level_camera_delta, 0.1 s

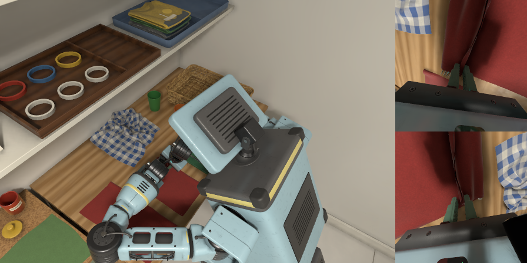R -71 1043 721, -35 91 23, -75 -42 52, 16. L -165 1045 615, -34 91 24, 75 42 -52, 10. Base. Camera 1867, 5 74 67, 100 -7 0

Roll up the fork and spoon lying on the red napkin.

R500500500500500500502 L500500500500500500508
